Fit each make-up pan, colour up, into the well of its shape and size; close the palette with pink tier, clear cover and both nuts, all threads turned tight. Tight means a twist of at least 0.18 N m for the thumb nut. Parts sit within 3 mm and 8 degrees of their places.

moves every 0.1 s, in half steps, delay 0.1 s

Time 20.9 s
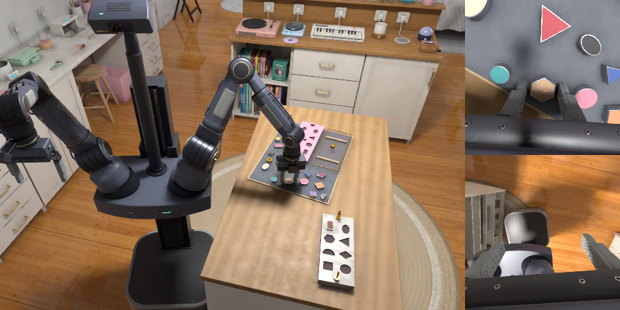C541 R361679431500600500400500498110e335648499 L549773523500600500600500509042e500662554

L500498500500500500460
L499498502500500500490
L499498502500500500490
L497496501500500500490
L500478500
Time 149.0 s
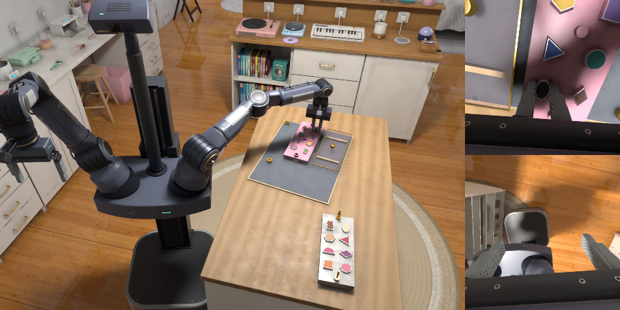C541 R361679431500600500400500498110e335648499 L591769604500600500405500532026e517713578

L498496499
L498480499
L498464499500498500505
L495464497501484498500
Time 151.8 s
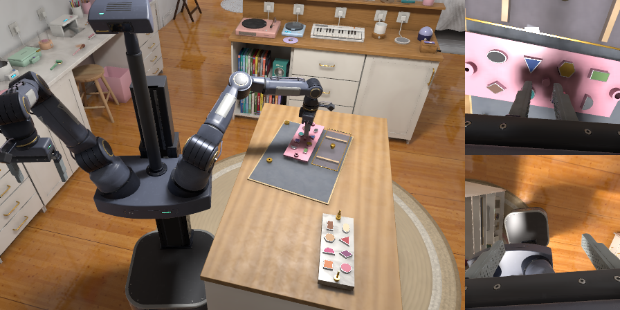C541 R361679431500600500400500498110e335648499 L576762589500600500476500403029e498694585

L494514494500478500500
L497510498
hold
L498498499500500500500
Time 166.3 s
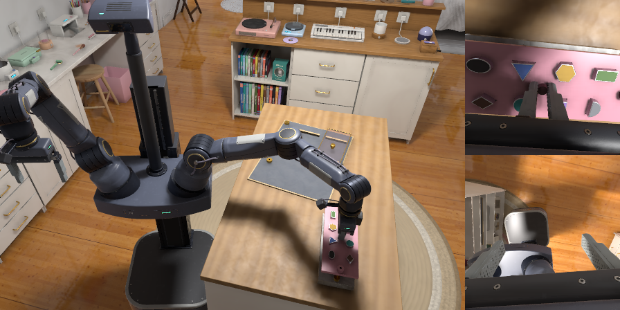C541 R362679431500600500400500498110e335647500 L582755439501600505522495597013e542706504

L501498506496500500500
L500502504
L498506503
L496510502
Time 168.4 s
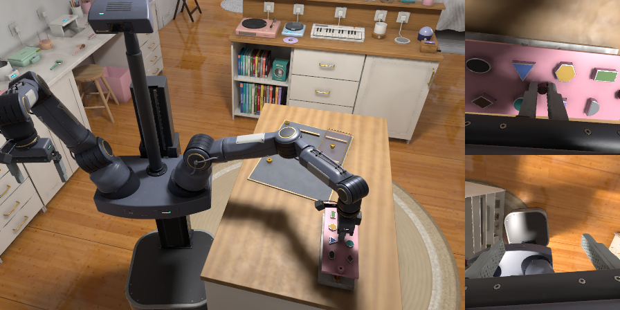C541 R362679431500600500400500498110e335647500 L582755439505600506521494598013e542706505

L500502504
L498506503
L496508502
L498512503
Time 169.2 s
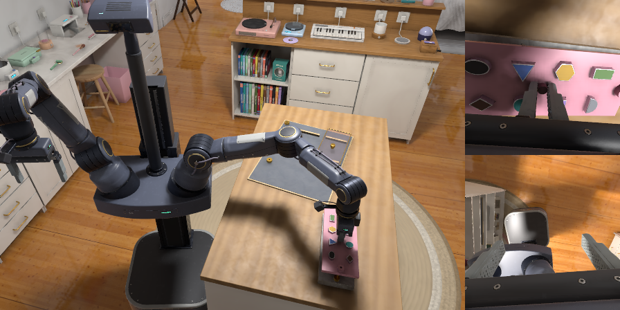C541 R361679431500600500400500498110e335647499 L582758440505600503521496598013e542707507

hold
L497496501506498499500
L494486501510498499500
L494478501508498498500
L496478502
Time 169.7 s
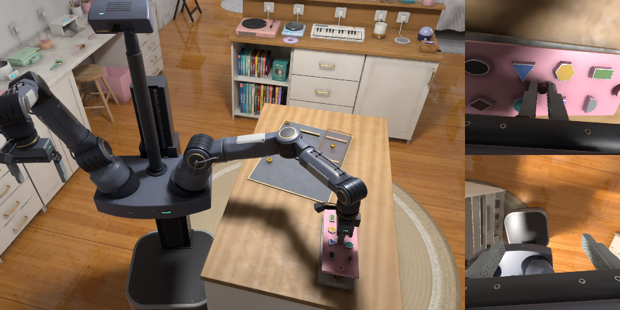C541 R362679431500600500400500498110e335647499 L581757440504600507520492598013e542706504

L498484503
hold
hold
hold
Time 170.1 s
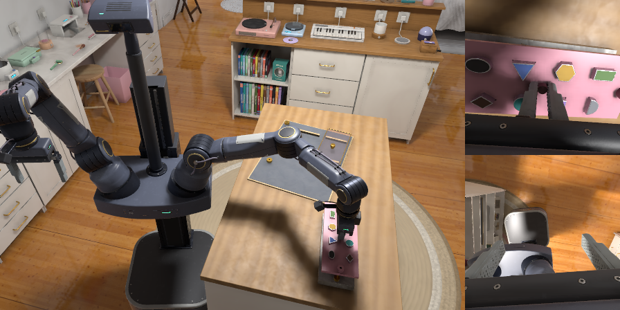C541 R362679431500600500400500498110e335647500 L581755440505600508519491598013e541705504

L499496502497502501500
L501498503496502500500
L501502503
L498504503
L498508503
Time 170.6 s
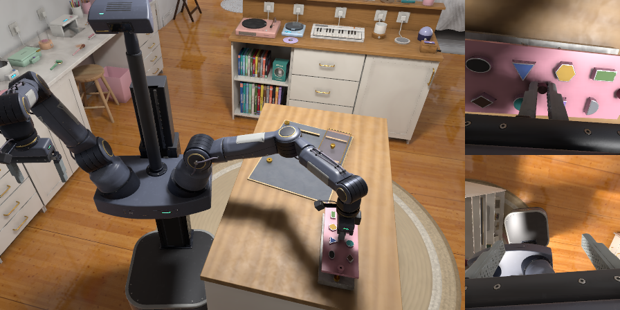C541 R361679431500600500400500498110e335647500 L582755440505600506520494598013e542706505

L499512502
L499512502
L496508502
L496506502
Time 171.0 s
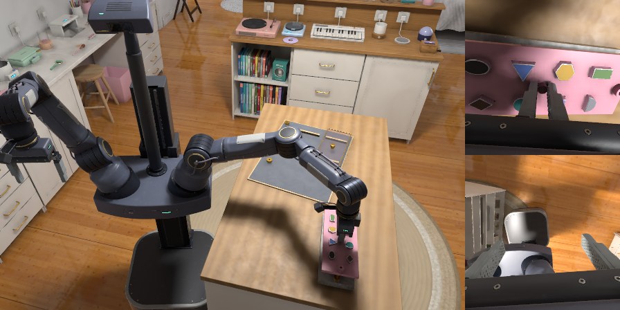C541 R361679431500600500400500498110e335647500 L582758440505600505520494598013e542706506

hold
hold
L497496501507498497500
L496484500510498495500
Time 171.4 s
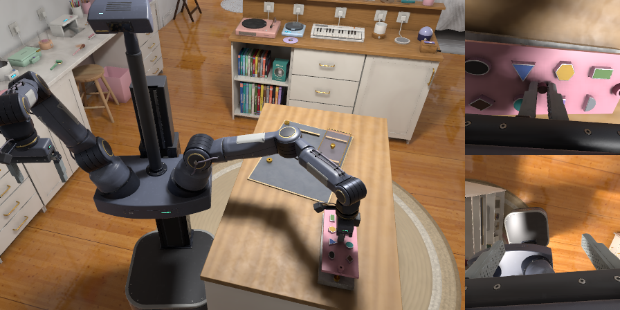C541 R362679431500600500400500498110e335647499 L582758440506600507520492598013e542706505

L496478500508498495500
L494478501
L497486505
L498492503
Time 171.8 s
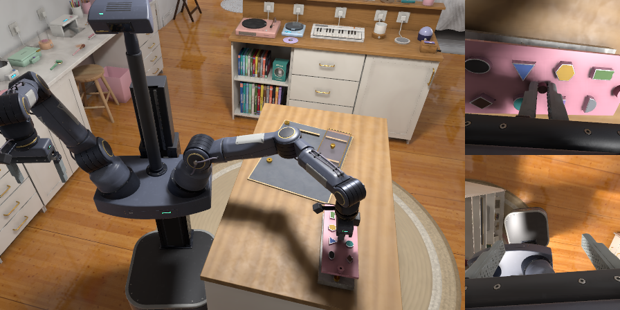C541 R361679431500600500400500498110e335647500 L581755440508599510519488598013e541704503

hold
hold
L499496502498502499500
L501498503496502500500
L500502504e504512509
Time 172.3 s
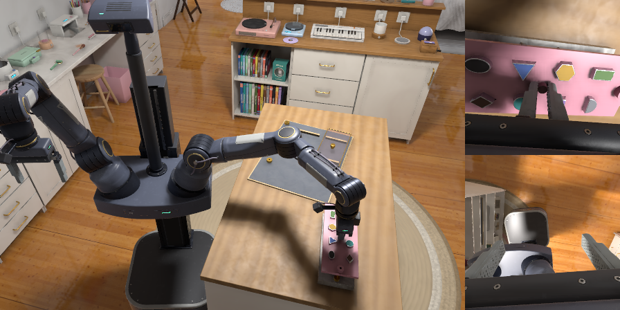C541 R361679431500600500400500498110e335647500 L582755440508599509520490598013e541704504

L498506503
L497508501
L499510502
L498512503
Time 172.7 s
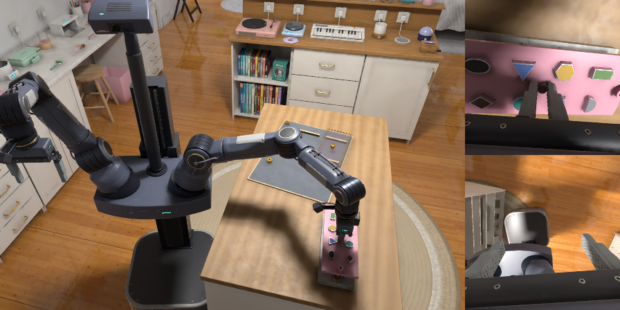C541 R362679431500600500400500498110e335648500 L582756440508599508519491598013e542707505

L498510503
hold
hold
L497496501507498497500
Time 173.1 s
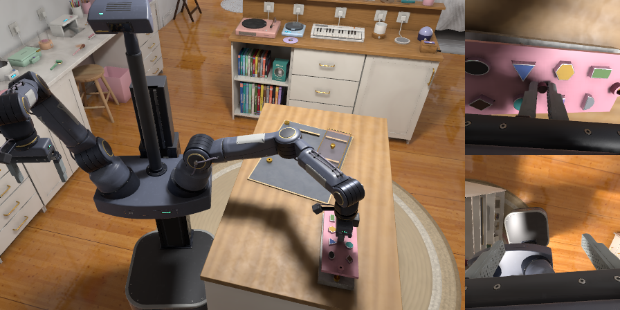C541 R361679431500600500400500498110e335648499 L582757440508599508519491598013e542707505

L496486500510498495500
L496478500
L496476502
hold
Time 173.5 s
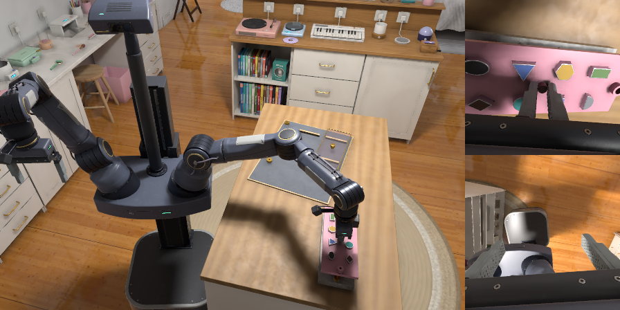C541 R362679431500600500400500498110e335648500 L582755439510599513518485597013e541705502

hold
L497496501
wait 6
L497498501498500499500
L499498502494500499500
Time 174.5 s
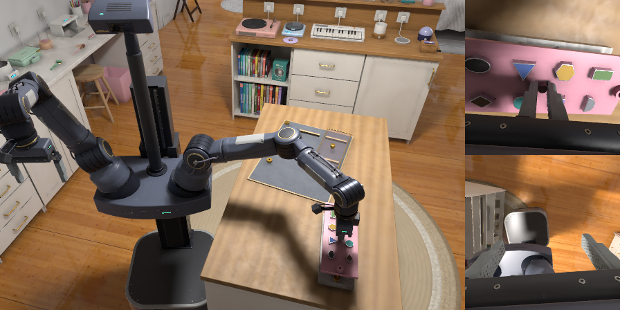C541 R362679431500600500400500498110e335648500 L581754440511599513518486597013e541705503

L499502502
L500506504
L498508503
L498510503
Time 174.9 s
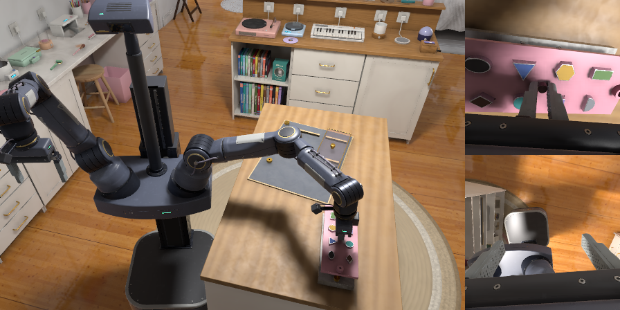C541 R361679431500600500400500498110e335648500 L582756439511599510518488598013e542705504

L498512503
L499510502
hold
hold
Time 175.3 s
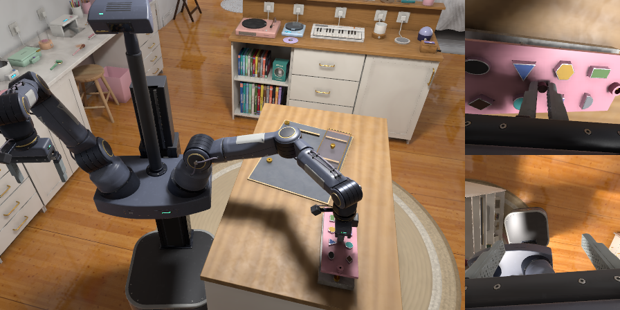C541 R361679431500600500400500498110e335647499 L582757440511599510518488598013e542706504

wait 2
L497504501
L497500501
L497498501
L497500501500500500510
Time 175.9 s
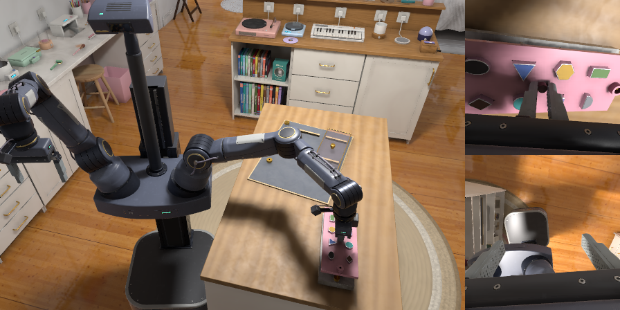C541 R362679431500600500400500498110e335648499 L582757440511599510518488598013e542706504

L497500501498500499508
hold
L497500501500500500500
hold
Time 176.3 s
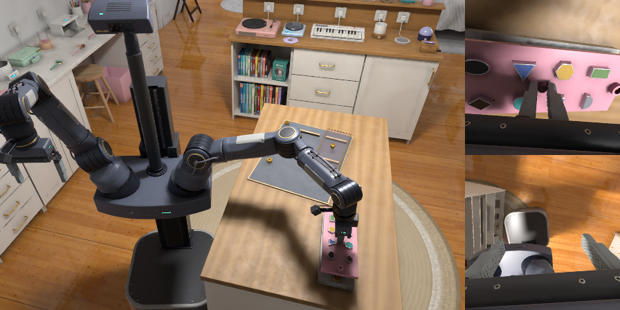C541 R362679431500600500400500498110e335648499 L581757439512599509518489598022e542706504

hold
L498496503497500501500
L498496503491502506500
L498498503484504514500
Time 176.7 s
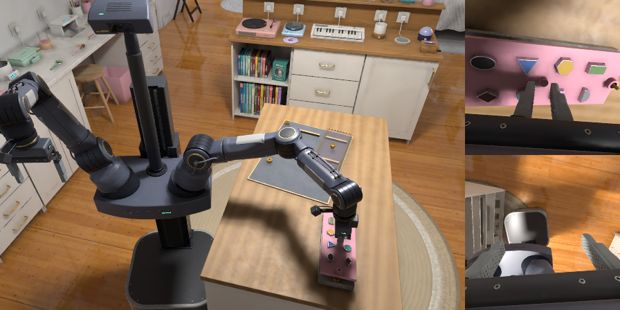C541 R361679431500600500400500498110e335648500 L581757439511599509518490598021e542706506

L498498503479506518500
L497498501479506518500
L497498501485504512500
hold
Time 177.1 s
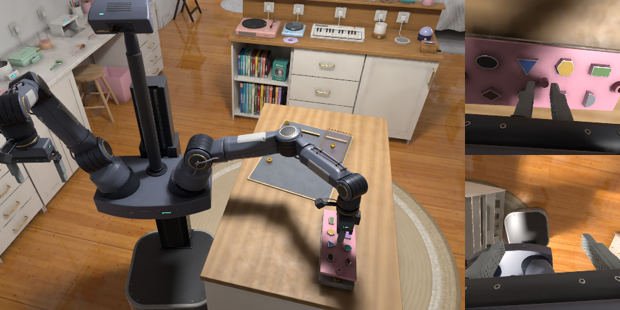C541 R362679431500600500400500498110e335648500 L581757439499600495522505597021e543709510

hold
hold
L500506504500500504503
L500514507501500510500
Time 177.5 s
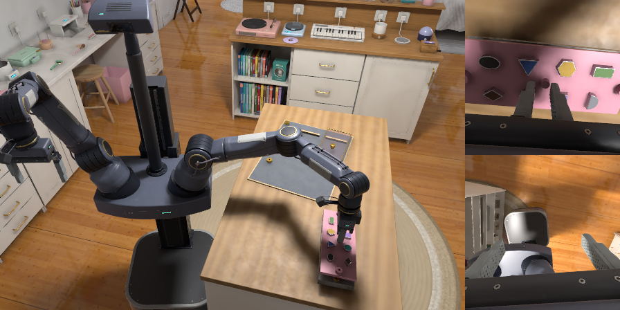C541 R361679431500600500400500498110e335648499 L581758440497600493523507597021e543710510

L499518506
L496518502
L496514502
L499510502
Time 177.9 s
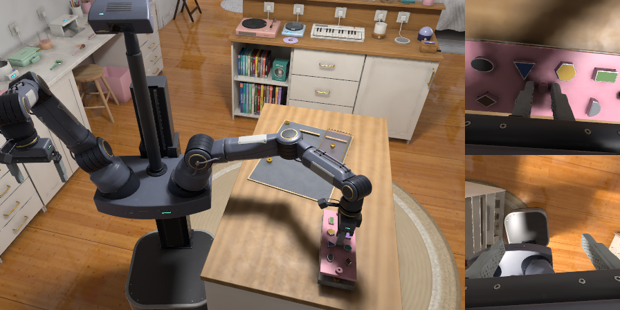C541 R362679431500600500400500498110e335648499 L581762440493600494522507597024e544712510

L499504502
hold
L496498502500502500476
hold
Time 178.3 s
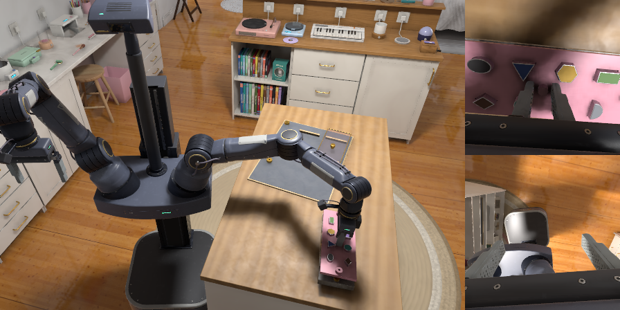C541 R361679431500600500400500498110e335648500 L581763440493600494523507597024e544713510

L499498502500500500500
hold
hold
hold
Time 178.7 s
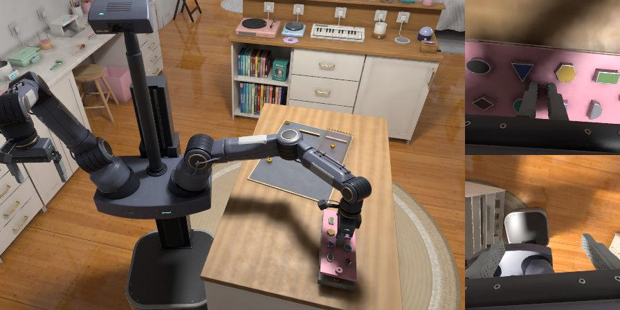C541 R362679431500600500400500498110e335648499 L581763440493600494523507597013e544713510

L497496501
L497494501501500498500
L497492501502500497500
L497490501503500492500
L497486501504500490500
L497484501504500493500
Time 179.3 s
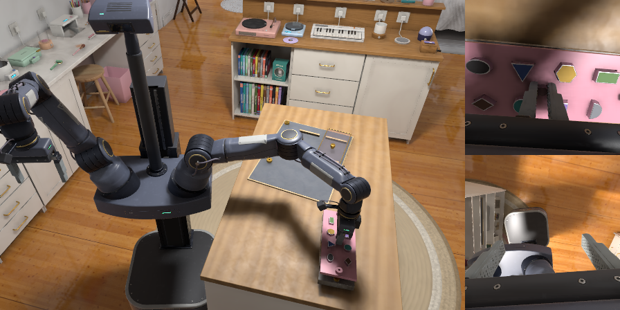C541 R362679431500600500400500498110e335648499 L581763440497600496523504597013e544711510

L498482499503500495500
hold
hold
hold
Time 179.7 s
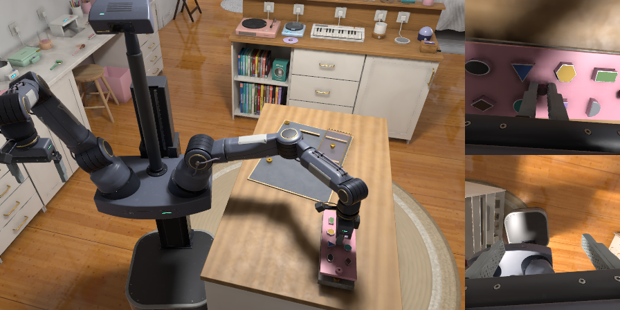C541 R362679431500600500400500498110e335648500 L581763440499600498523502597013e543711509

L497490498501500498500
L497496498
L497500498501500498500
L497506498503500499500
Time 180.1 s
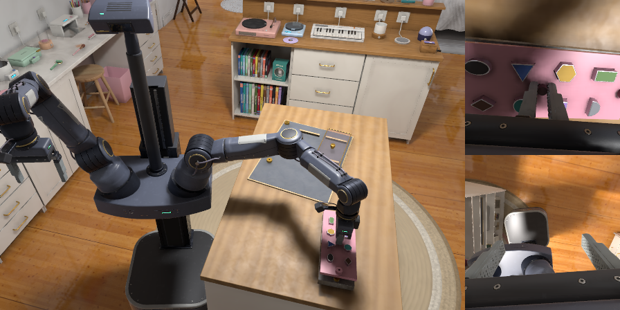C541 R361679431500600500400500498110e335647500 L581763440500600499523501597013e543711509

L497510498
L497514498
L497516498
L497520498
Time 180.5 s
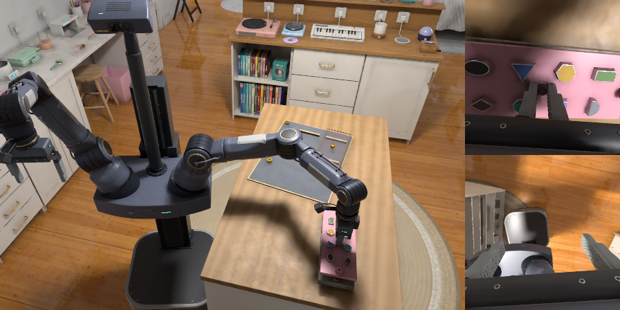C541 R361679431500600500400500498110e335647499 L581763440501600500523500597013e543711508

L497522498
L497512501
hold
hold
L497504501500500500510
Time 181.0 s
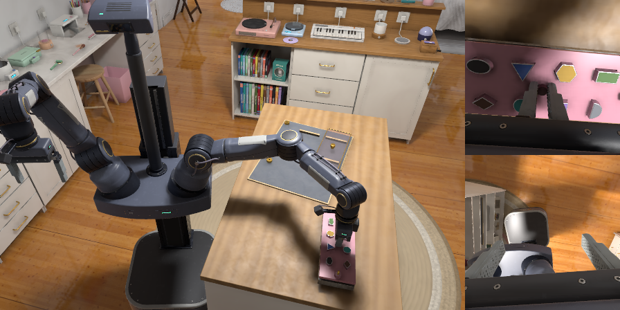C541 R361679431500600500400500498110e335648499 L581765440500600501523499597013e543712508

hold
hold
hold
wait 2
L498498499
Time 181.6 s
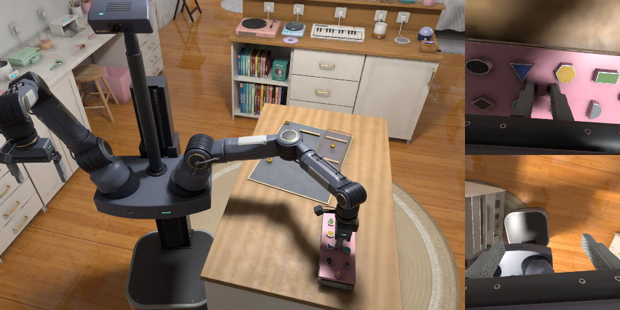C541 R361679431500600500400500498110e335648499 L581765440500600501523499597022e544712508

L497480501
L499460506498498499513
L502458527498484499500
L506472551500468500500
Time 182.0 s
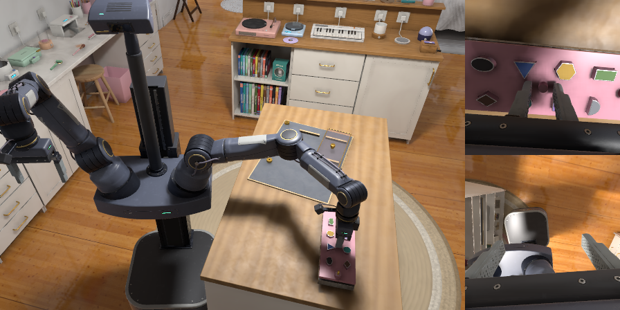C541 R362679431500600500400500498110e335648500 L581761440500600500521500598036e543709510

L512484564500462500500
L510488563500462500500
L510490563500462500500
L509490565500462500500
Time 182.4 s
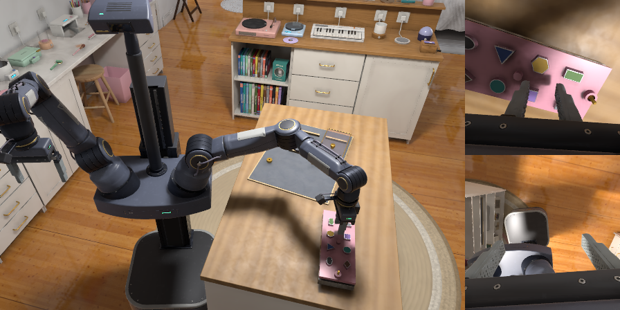C541 R362679431500600500400500498110e335648499 L583757453501600500494500600036e542705521

L511492566500460500500
L510492563499462502500e495496546
L510494563499462502500
L510496563500462500500
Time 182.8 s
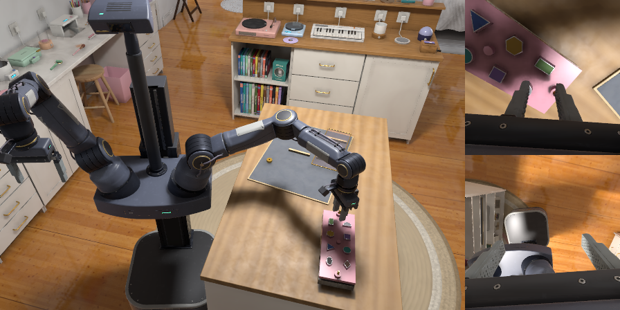C541 R362679431500600500400500498110e335647499 L586756468500600500462500593036e541704532

L509494565501462498500
L508494564500462500500
L509494565500460500500
L509494565500462500500
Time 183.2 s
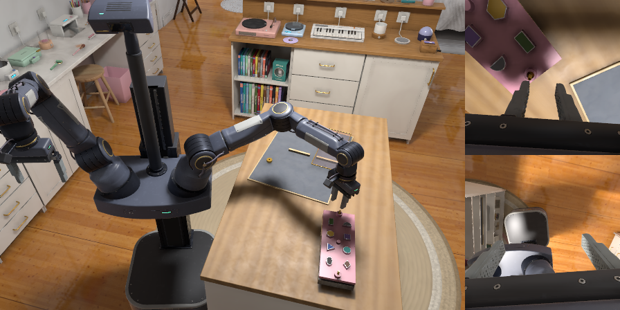C541 R361679431500600500400500498110e335647499 L588756480500600500440500580036e537701541

L509494565500462500500
L509496565500462500500
L512496564502462501500
L510496563502462501500
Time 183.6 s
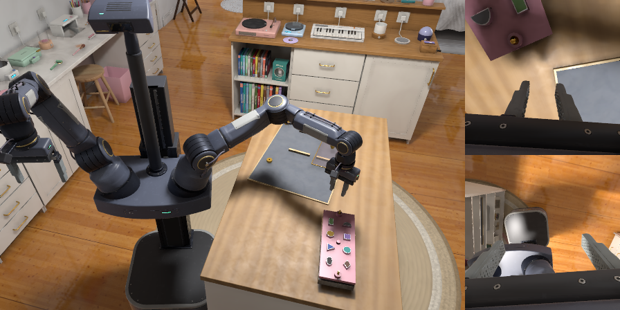C541 R361679431500600500400500498110e335647499 L590755493500600500420500560036e534698549

L509496565500460500500
L509498565500460500500
L509498565500462500500e485504531
L510498563500462500500e485502528
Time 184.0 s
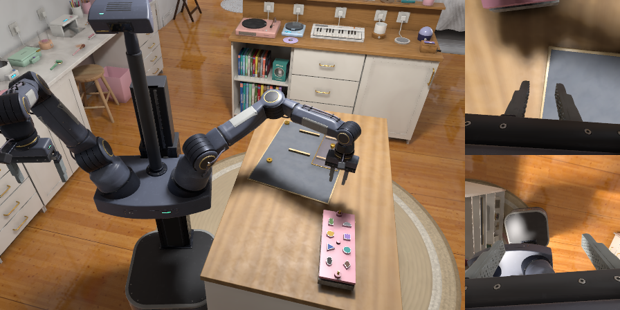C541 R361679431500600500400500498110e335647499 L593755507500600500406500535036e530697555

L510498563500462500500
L510496563500462500500
L509498562500462500500
L509500562500462500500
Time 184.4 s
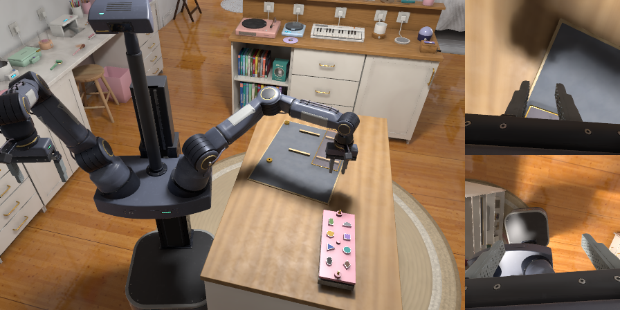C541 R362679431500600500400500498110e335648499 L595755520500600500400500507036e527697560

L510500563500462500500
L510498563500462500500
L510498563501462498500
L509500562501462498500
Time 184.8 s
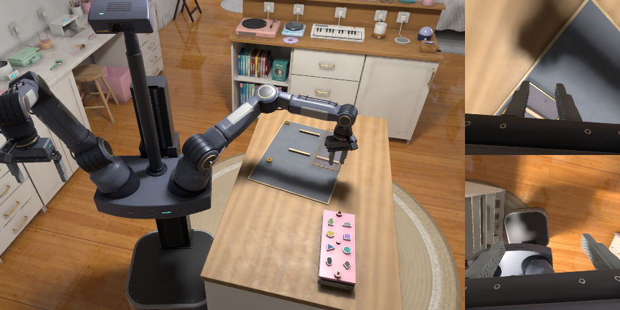C541 R362679431500600500400500498110e335648499 L598755535500600500403500475036e525697563

L508502564500462500500
L510502563500462500500
L510502563500462500500
L509502562500462500500
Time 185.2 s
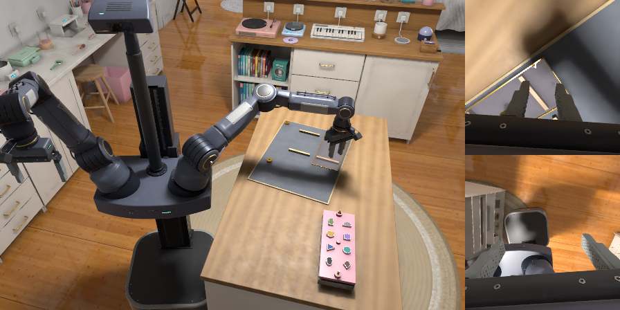C541 R362679431500600500400500498110e335647499 L600756547500600500413500452036e524698566

L509504562500462500500
L510504560500462500500
L510506560500462500500
L510508560501462498500
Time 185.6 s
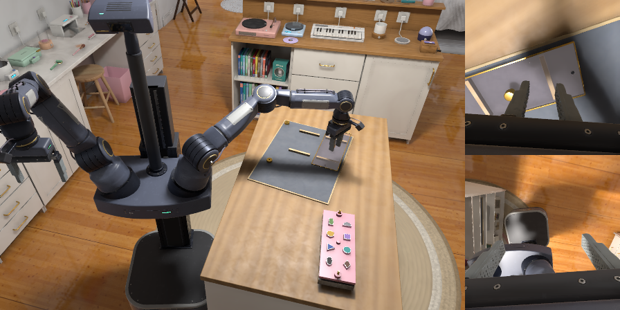C541 R362679431500600500400500498110e335647499 L602757562499600499432499426036e524700566

L510512560501462498500
L510516560500462500500
L506520544500470500500
L504522528503480499500
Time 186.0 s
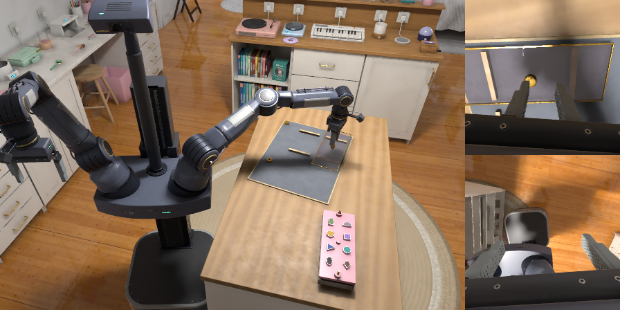C541 R362679431500600500400500498110e335648499 L604760573500600499452499413036e526705566

L500516514503490499500
L500506504500496500500
L498498499
hold
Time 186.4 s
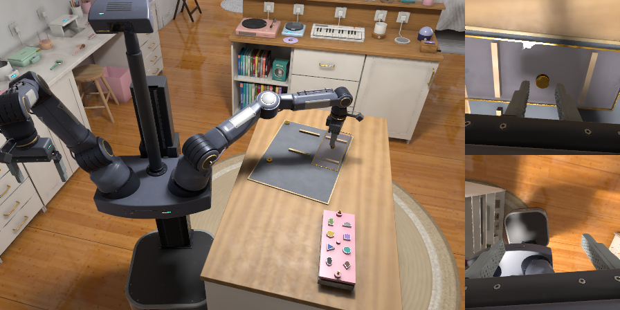C541 R361679431500600500400500498110e335647499 L604763575500600500458499409036e527707566

hold
hold
L500508500501500498495
L503520499
L502532501
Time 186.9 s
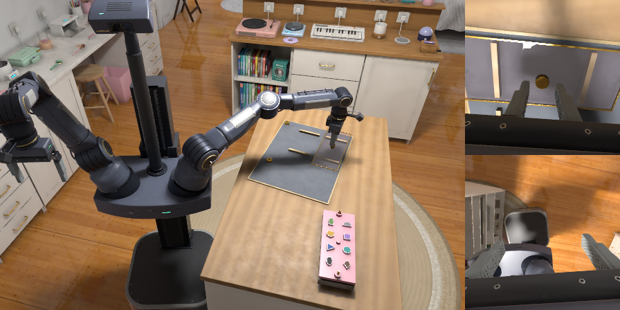C541 R361679431500600500400500498110e335648499 L605764575500600500458500409034e527707566

L500534500
L497524501
hold
hold
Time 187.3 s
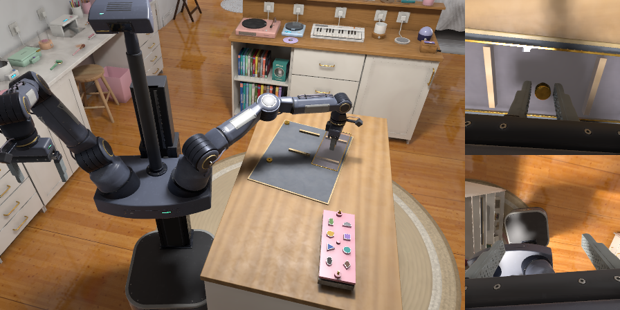C541 R362679431500600500400500498110e335647499 L605770575500600500458500409031e527710567

L498498499500502500469
hold
L498498499500500500500
hold
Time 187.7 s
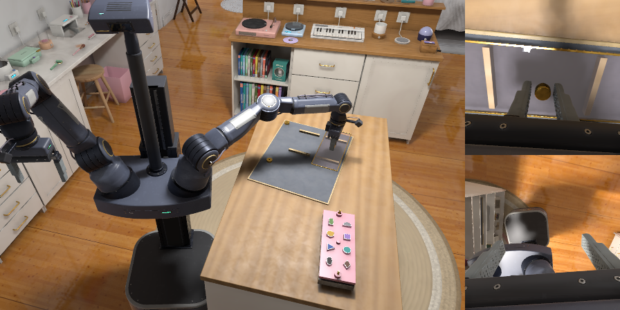C541 R361679431500600500400500498110e335647499 L605770575500600500457500410021e527710567

hold
hold
L497494501
L497472501
L496448495
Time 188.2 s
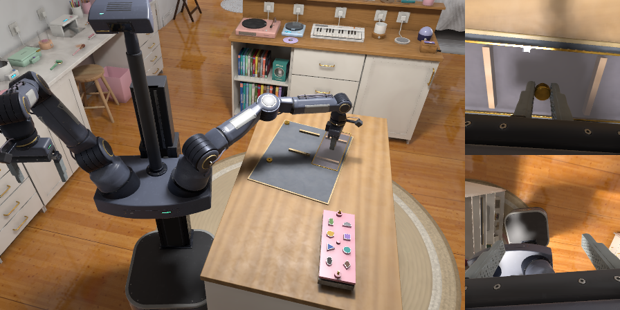C541 R362679431500600500400500498110e335648499 L605769575500600500457500410021e527709567

L491440466500498500500
L485448434500496500500
L482460408500496500500
L479470397500496500500
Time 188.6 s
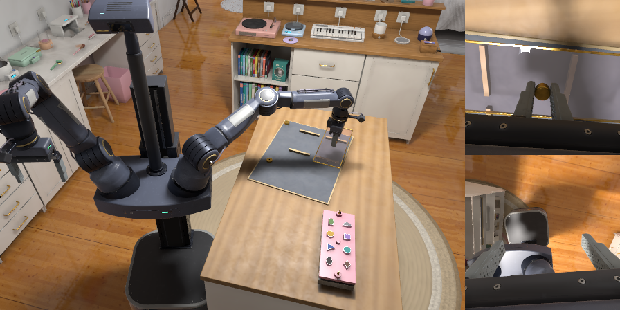C541 R361679431500600500400500498110e335647499 L603758563500600500459500409021e524700566

L477478396500496500500
L478482392498496499500e498478487
L478484392497496501500
L478486392499494502500
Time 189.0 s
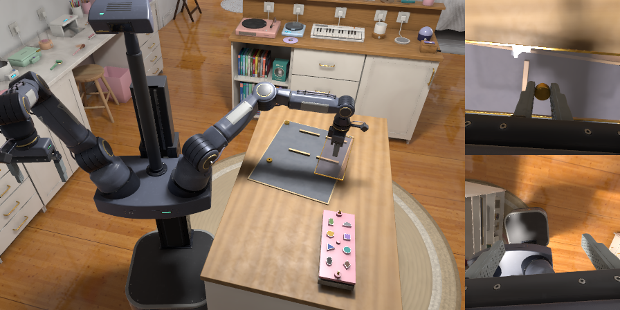C541 R361679431500600500400500498110e335648499 L599755540500600500462500407021e524695563

L477488394500494500500
L477490394500496500500
L477490394500496500500
L478490392498496499500
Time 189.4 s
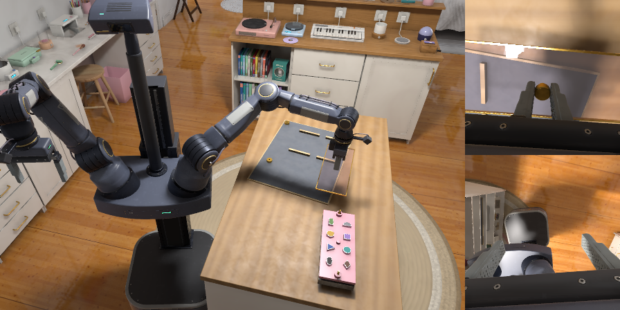C541 R362679431500600500400500498110e335648499 L595753517500600501466501406021e527691556

L478492392498496499500
L477494396500496500500
L477494394500496500500
L478494392498496499500
